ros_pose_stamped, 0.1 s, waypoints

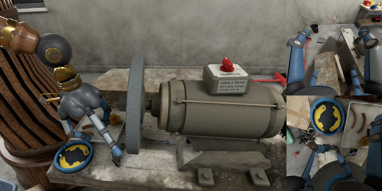R 227 -459 110, 16 0 -99, 91 39 15, 34, tips 0 -27 179, 144 0 159, 0 27 178, -146 0 157. L 642 195 725, 66 -56 -50, -13 -74 66, 195, tips 0 110 179, 110 0 179, 0 -110 179, -110 0 179. Base. Camera 268 -933 511, 23 82 -52, 95 -30 -5
right_pose: {position: {x: 0.2272, y: -0.4592, z: 0.1097}, orientation: {x: 0.551, y: 0.831, z: 0.045, w: 0.064}}
right_gripper: {position: 0.0344}
right_thumb: {thumb_x: 0.0000, thumb_y: -0.0270, thumb_z: 0.1790}
right_index: {index_x: 0.1440, index_y: 0.0002, index_z: 0.1595}
right_middle: {middle_x: -0.0001, middle_y: 0.0270, middle_z: 0.1785}
right_ring: {ring_x: -0.1461, ring_y: 0.0000, ring_z: 0.1574}
left_pose: {position: {x: 0.6415, y: 0.1947, z: 0.7253}, orientation: {x: 0.862, y: 0.070, z: 0.355, w: 0.354}}
left_gripper: {position: 0.1954}
left_thumb: {thumb_x: 0.0000, thumb_y: 0.1097, thumb_z: 0.1789}
left_index: {index_x: 0.1098, index_y: 0.0000, index_z: 0.1788}
left_middle: {middle_x: 0.0000, middle_y: -0.1098, middle_z: 0.1788}
left_ring: {ring_x: -0.1098, ring_y: 0.0000, ring_z: 0.1788}
base: {forward: 0.0000, left: 0.0000, turn_left: 0.000}

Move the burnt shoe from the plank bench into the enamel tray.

right_pose: {position: {x: 0.2424, y: -0.4905, z: 0.0785}, orientation: {x: 0.606, y: 0.786, z: 0.077, w: 0.096}}
right_gripper: {position: 0.0334}
right_thumb: {thumb_x: 0.0000, thumb_y: -0.0260, thumb_z: 0.1780}
right_index: {index_x: 0.1463, index_y: 0.0002, index_z: 0.1579}
right_middle: {middle_x: -0.0001, middle_y: 0.0273, middle_z: 0.1786}
right_ring: {ring_x: -0.1453, ring_y: 0.0000, ring_z: 0.1576}
left_pose: {position: {x: 0.6417, y: 0.1945, z: 0.7252}, orientation: {x: 0.862, y: 0.070, z: 0.355, w: 0.354}}
base: {forward: 0.0001, left: 0.0000, turn_left: 0.001}
